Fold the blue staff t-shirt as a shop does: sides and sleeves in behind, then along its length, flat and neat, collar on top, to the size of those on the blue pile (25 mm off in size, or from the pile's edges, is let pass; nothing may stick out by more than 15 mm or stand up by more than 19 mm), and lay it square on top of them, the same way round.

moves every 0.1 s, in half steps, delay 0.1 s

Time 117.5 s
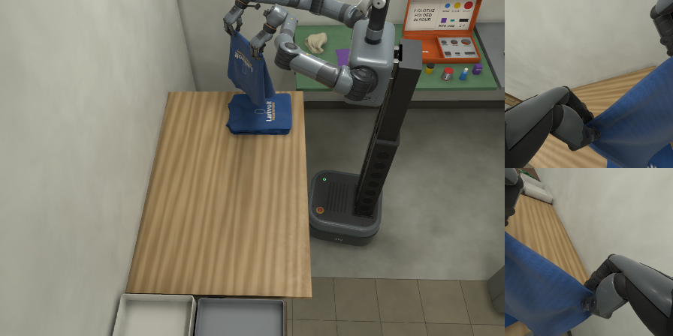C556 R458844690499600499417499445003t514531624i524551625m506552625r487550622e564814704 L486843647499600499583501555004t520470624i524448625m506449625r487452622e520783571

R486498492498508503500 L476500486498506503500
R486500489498508503500 L474500485498508503500
R485500491500508504500 L473500484498508503500
R483498490497508505500 L469498482498508503500
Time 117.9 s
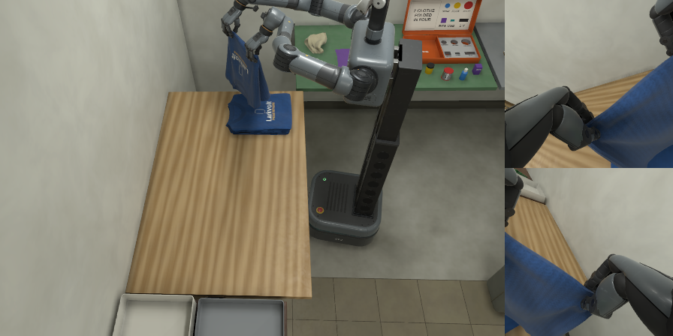C556 R454844688497600498414496449003t513531624i524551625m506552625r487550622e563815703 L481843644497600498586504551004t520470624i524448625m506449625r487452622e518782568

R481498489497508505500 L467498480500510504500
R481498489497510505500 L467500480499510506500
R479500488499510506500 L466500479497510505500
R479500488499510506500 L463500480497510505500
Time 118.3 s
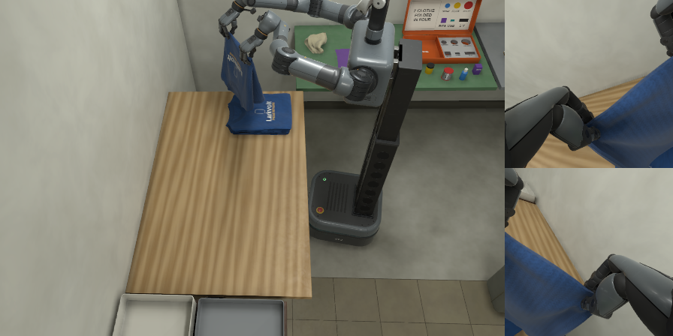C556 R450844686493600496411492455003t513531624i524551625m506552625r487550622e561816701 L474843640493600497589508545004t520470624i524448625m506449625r487452622e517782564

R478498489497510505500 L460498481499510506500e495494481
R477498488497510505500 L460500481499510506500e497490482
R476500486499510506500 L458498480499510506500e495496481
R476500486499512506500 L458500480497510505500
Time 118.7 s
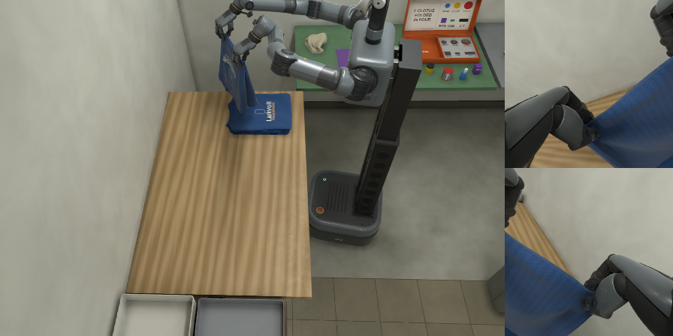C556 R445844683489599495408488462003t513531624i524550625m506552625r487550622e559817699 L465843635489599495592512538004t520469624i524448625m506449625r487452622e516781560

R475498487498512508500 L457500479499512506500
R474498489498512508500 L456500481499512506500
R474500489499510506500 L455500482499510506500
R475500487499510506500 L456500483499510506500
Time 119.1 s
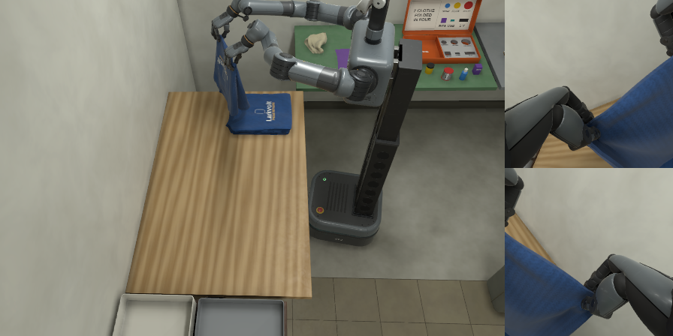C556 R439844680483598495406483470003t513531623i524550625m506552625r487550622e557818697 L455843631484599495594517530004t521469624i524448625m506449625r487452622e515782555

R474500489499512506500 L456500483498512508500
R474498489498512508500 L456498483498512508500e497500489
R474500489498510508500 L455500485500510507500e498500492
R474502489499510506500 L455502485500510507500
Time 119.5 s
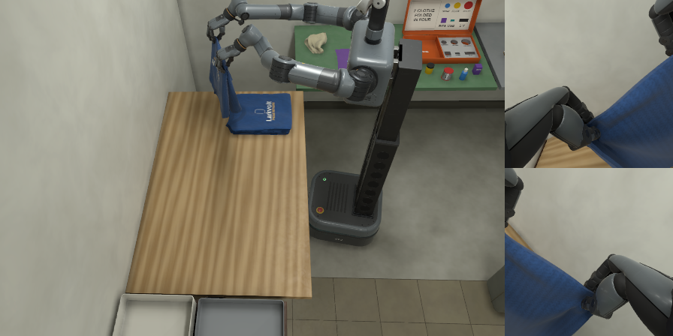C556 R433844678478598495405478478003t513531623i524550625m506552625r487550622e554819693 L445843628479598495595522522004t521469624i524448625m506449625r487452622e514783553

R474504489499510506500 L457504486500510507500
R474506489499510506500 L457506486499510506500
R474508489500510507500 L457508486499510506500
R474508489500510507500 L458508489500510507500
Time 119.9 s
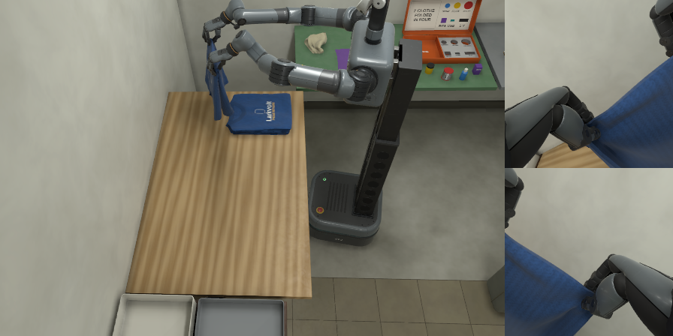C556 R427845676474596496405474485003t513531623i524550625m506552626r487550622e551819689 L435845624474596496595526515004t521469624i524448625m506449625r487452622e513785551

R475508492499508506500 L460508490500508507500
R476508493499508506500 L461508488500508504500
R476508493500508507500 L462508489500508504500e499508502
R477508491499508506500 L464508490500508507500
